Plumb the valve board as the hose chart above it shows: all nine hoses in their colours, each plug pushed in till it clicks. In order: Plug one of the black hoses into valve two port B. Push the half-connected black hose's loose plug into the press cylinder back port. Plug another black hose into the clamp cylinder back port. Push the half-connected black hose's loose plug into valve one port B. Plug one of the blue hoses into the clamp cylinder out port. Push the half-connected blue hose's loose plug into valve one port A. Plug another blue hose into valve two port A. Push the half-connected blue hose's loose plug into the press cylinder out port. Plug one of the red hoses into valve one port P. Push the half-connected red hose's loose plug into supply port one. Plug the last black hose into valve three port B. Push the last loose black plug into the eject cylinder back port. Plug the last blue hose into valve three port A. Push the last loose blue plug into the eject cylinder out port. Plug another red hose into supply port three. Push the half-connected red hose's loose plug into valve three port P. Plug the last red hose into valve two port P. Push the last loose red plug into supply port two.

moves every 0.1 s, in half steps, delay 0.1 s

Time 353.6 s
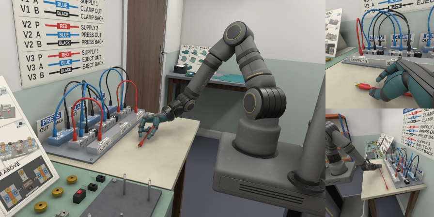C518 R490594455474564428405497531010t513524605i513556606m506536562e568501475

R492522479t500503500i500495500
R494518481t500505500i501493500
R495512485t500505500i501493500
R497510492t499505500i501492500
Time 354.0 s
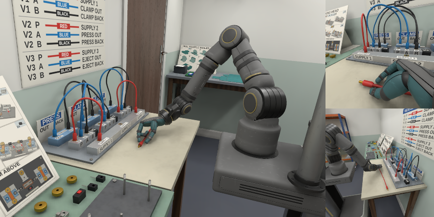C518 R489598451479564426403497525006t513526605i513552606m506536562e566505477

Rt498505500i500493500
Rt498505500i501493499
R498510498t498505499i501492498
Rt498509497i502488496m500500499
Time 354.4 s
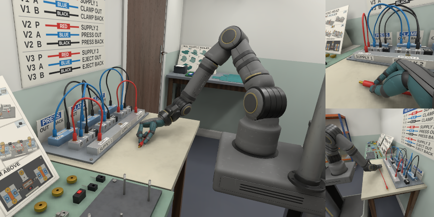C518 R488598451479564426403496525000t515530605i514547606m506536562e565505478

R498506498t498510497i502488496m500500498
R500500496
R500492496i501489496m500500498
R498484496
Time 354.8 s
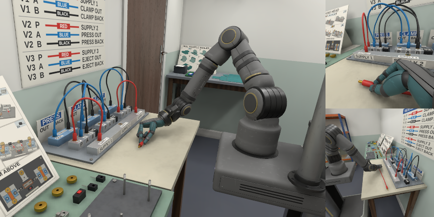C518 R488598451479564426403497525000t516530605i515546606m506537560e565505478

R498476500m500500498
R500480500
Rm500500498
Rm500500498
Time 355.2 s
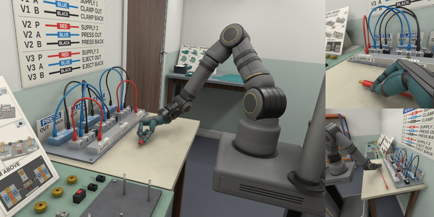C518 R488596450479564426403497525000t515531605i513546606m506537558e566503476

hold
Rm500500498
hold
Re509506509
Re524516524
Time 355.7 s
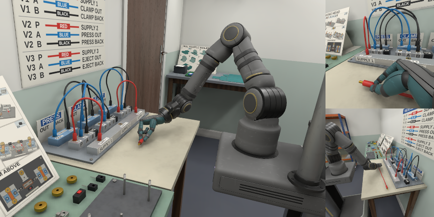C518 R488595450479564426403497525000t515531605i513546606m506537556e566502475

Re539526538
Re546534547
Re550540549
R496472498508496503500e550514523
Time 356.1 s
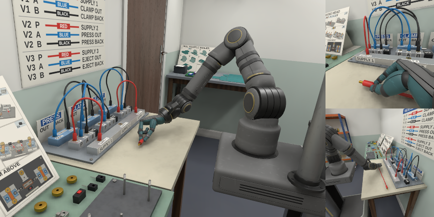C518 R488595450479564426403497525000t515531605i513546606m506537555e571506480

R491434491522492504500e539464474
R486408479540486506500
R481406464556482507500
R480422454566478508500m500500501
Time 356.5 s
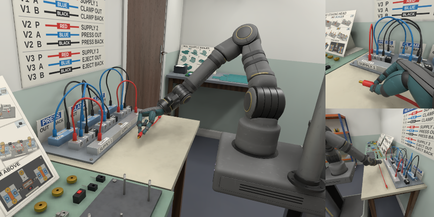C518 R487586449481573435402492520000t515531605i513546606m506537555e578503479

R479440448571476509500
R479458446576474507500
R479470446576474507500
R481480446575474509500m500500499
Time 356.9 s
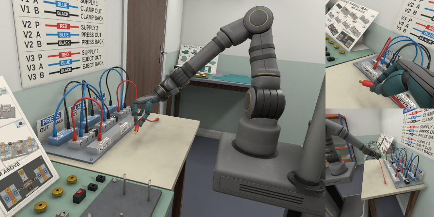C518 R484576442484593466401483501000t515531605i513546606m506537556e578490459

R483486446575474509500
R483490448575474509500
R483494450575474509500
R475494463575474509500
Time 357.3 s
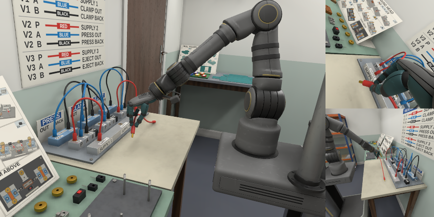C518 R481575434482598505404483480000t515531605i513546606m506537555e577486448

R465492487575474509500
R447490529569476509500
R430490580560480508500
R414494620548484507500e442538581
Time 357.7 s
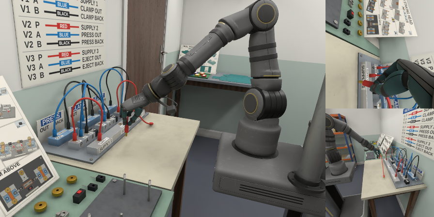C518 R475573434474588540408491461000t515531605i513546606m506537555e572486444

R406500642538488506500e441546587
R398508639530492503500m500500501e436556582
R393516628522494502500e429564571
R402522603514496501500m500500502e432562556
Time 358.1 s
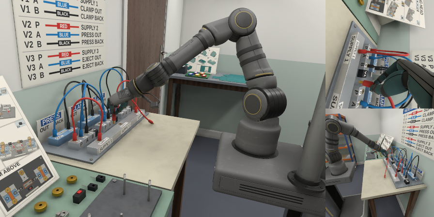C518 R459573456469577556411498454000t515531605i513546606m506537556e562492457

R420522575e444554539
R447516545504498502500
R470508523
hold
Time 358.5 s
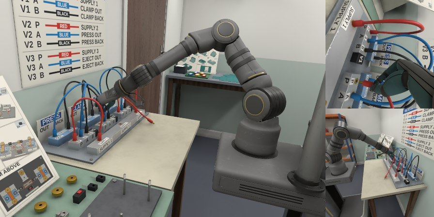C518 R447576468468574559412500452000t515531605i513546606m506537557e553501464

R496498504
hold
Rm500500499
R500498500500500500500
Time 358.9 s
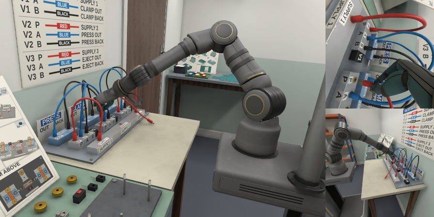C518 R446576468467574559412500452000t515531605i513546606m506537557e552502465

hold
hold
hold
hold
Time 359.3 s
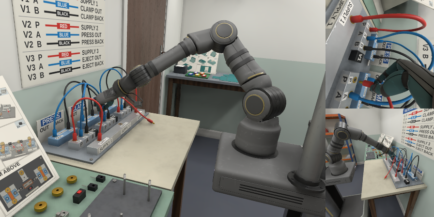C518 R446576468468574559412500452000t515531605i513546606m506537556e552502465

hold
hold
hold
hold
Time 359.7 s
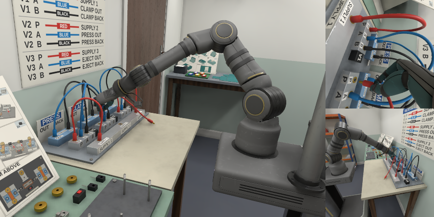C518 R446576468468574559412500452000t515531605i513546606m506537556e552502465

hold
hold
R500502500
R500512500
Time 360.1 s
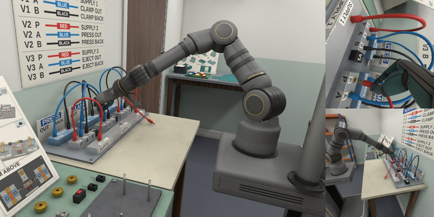C518 R446576468468574559412500452000t515531605i513546606m506537556e552502465

R498520498
R496522500
R494518501
R494514503
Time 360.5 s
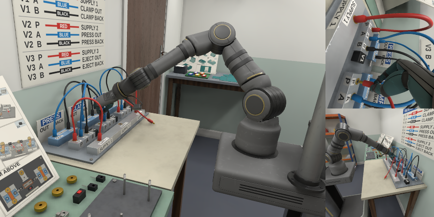C518 R446579468468574559412500452000t515531605i513546606m506537556e551504466

R491510505
R491510505
R491508505
R496506504
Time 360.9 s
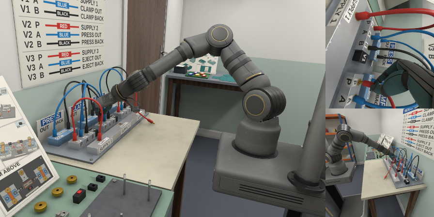C518 R444581469468574559412500452000t515531605i514546606m506537556e549505467

R500506502
hold
Rm500501499
hold
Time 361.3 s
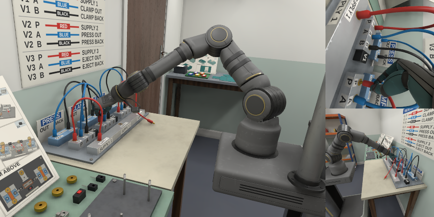C518 R444581469467574559412500452000t515531605i513546606m506537556e549506467

hold
Rm500500501
hold
R502504502m500499502
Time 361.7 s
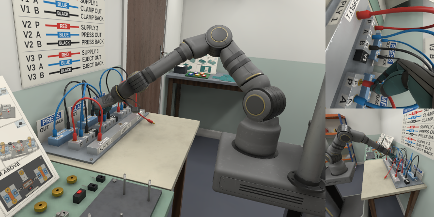C518 R444581469467574559412500452000t515531605i513546606m506537556e549506467

R504508504498500502500
R504514504
R504518504
R504522502
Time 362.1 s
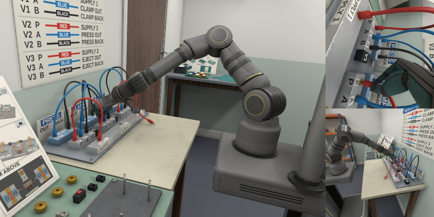C518 R445582469467574558412499452000t515531605i513546606m506537558e549506468

R504522502498500500500
R504526502
R504528502
R502528504
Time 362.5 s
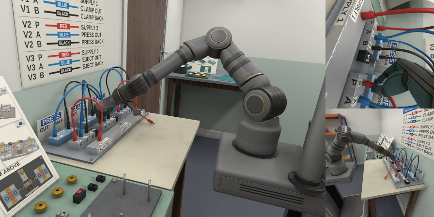C518 R445584469466574558412498452000t512531605i513547606m506537558e549508469

hold
hold
hold
R501516506
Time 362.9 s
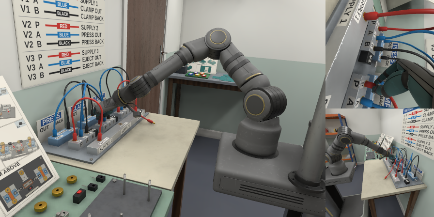C518 R445585469466574558412497452000t510531605i513547607m506537558e549509470

hold
hold
R501508506
R501502508
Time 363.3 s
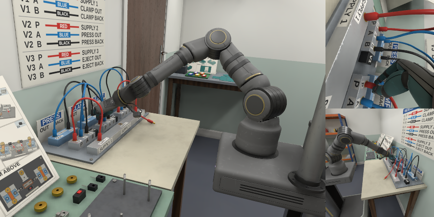C518 R445585468466574558412497452000t509531605i513547607m506537558e549509470

R501496508
R501494508e504496500
R501494506
hold
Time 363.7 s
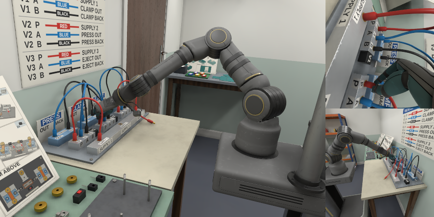C518 R445584469466575558412498452000t511531605i513547606m506537558e549508469

Re496484476
Re490472453
Re486466436
Re486468434
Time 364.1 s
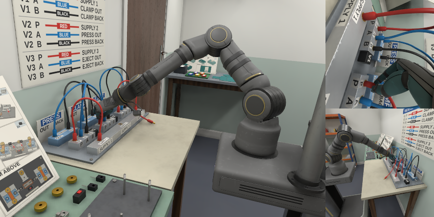C518 R445584469466575558412498452000t512531605i513547606m506537558e549506467

Re488474439
Re487478445
Rt502508497e489484451
R502496504t502505498i502491497m500500501
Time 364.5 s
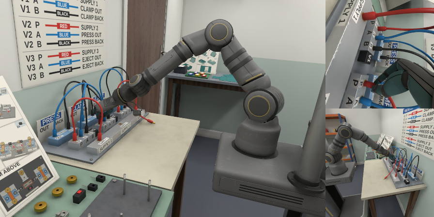C518 R445584469466575558412498452000t512531605i513547606m506537558e546501457

R504494502t501499499i500500499m499500503
R522472496501498494500t501493500i499507499m499500504
R545444490501490488500t500492500i499508499m500500504
R560428486501478472500i499508499m500500502
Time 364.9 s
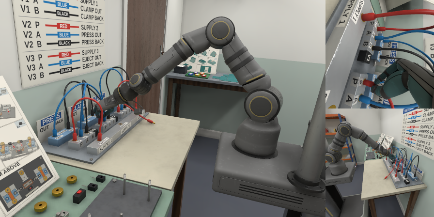C518 R447582469467575558413499451002t513528604i513550606m505536561e546499452

R565428490500466458500t500497500i500505500e543456426
R562440498497456445500i500502500e525476448
R561458512498452438500
R558474522500452434500
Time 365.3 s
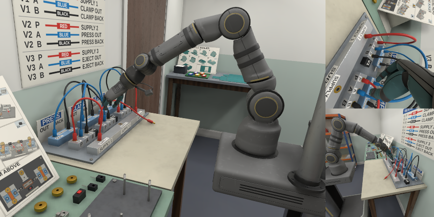C518 R457572467474581552425517435010t513524605i513556605m505536562e553492442

R556484527500450434500
R557490534500450434500
R559494538500448434500
R560500544500448434500
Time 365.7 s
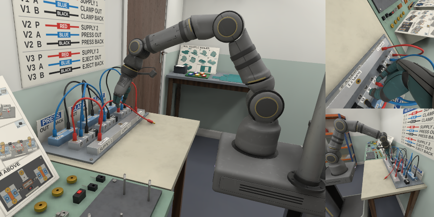C518 R466569470490588547456538419010t513523605i513556605m505536562e550494443

R562506548498448434500
R565514553498450434500
R567522559498450436500
R566542561500454440500
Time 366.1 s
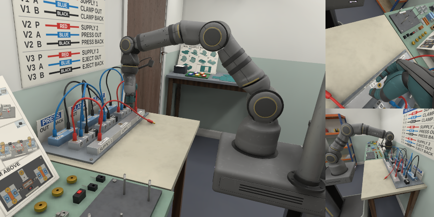C518 R477570478509588546496547412010t513523605i513556605m505536562e542501447

R562562560499458448500
R546572547499470464500
R527568533
R512548519
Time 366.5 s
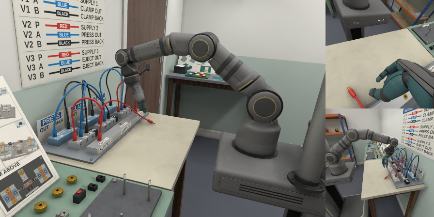C518 R486579487522584549527543414010t513523605i513556605m505536562e535511452

R505528509500498496500
hold
hold
hold
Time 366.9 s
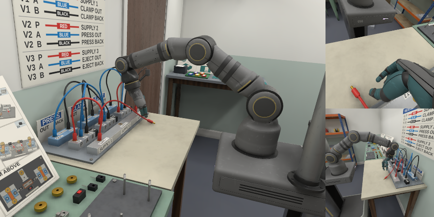C518 R487584488523584549529542414010t513523605i513556605m505536562e533513453

hold
R499506512504514500500
R496514524508530503500
R495518534512540503500
R495520536512544503500
